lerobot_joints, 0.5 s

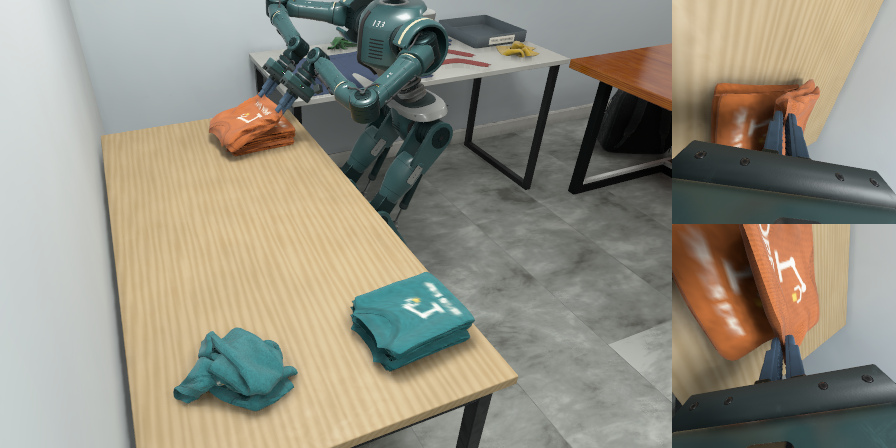R joints 98 36 -108 124 -136 77 8, 487 -109 913, 69 0 -73, 73 1 69, 6. L joints 69 24 -78 119 -150 99 172, 481 45 913, 69 1 -72, 72 0 69, 6. Torso joints 333. Base. Camera 1050 1637 1619, -36 -74 -57, -90 44 0
{"right_j1.pos": 98.4, "right_j2.pos": 36.4, "right_j3.pos": -108.0, "right_j4.pos": 124.3, "right_j5.pos": -136.5, "right_j6.pos": 77.4, "right_j7.pos": 7.5, "right_grip.pos": 6, "left_j1.pos": 69.0, "left_j2.pos": 24.3, "left_j3.pos": -77.7, "left_j4.pos": 118.8, "left_j5.pos": -149.7, "left_j6.pos": 99.4, "left_j7.pos": 172.2, "left_grip.pos": 5, "t1.pos": 332.9, "forward.pos": 0.0, "left.pos": 0.0, "turn_left.pos": 0.0}

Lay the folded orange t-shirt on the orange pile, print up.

{"right_j1.pos": 94.6, "right_j2.pos": 35.7, "right_j3.pos": -111.4, "right_j4.pos": 129.8, "right_j5.pos": -144.4, "right_j6.pos": 81.8, "right_j7.pos": 14.3, "right_grip.pos": 0, "left_j1.pos": 59.8, "left_j2.pos": 24.0, "left_j3.pos": -77.4, "left_j4.pos": 124.0, "left_j5.pos": -159.9, "left_j6.pos": 103.1, "left_j7.pos": 172.4, "left_grip.pos": 1, "t1.pos": 333.8, "forward.pos": 0.1, "left.pos": 0.1, "turn_left.pos": 0.0}
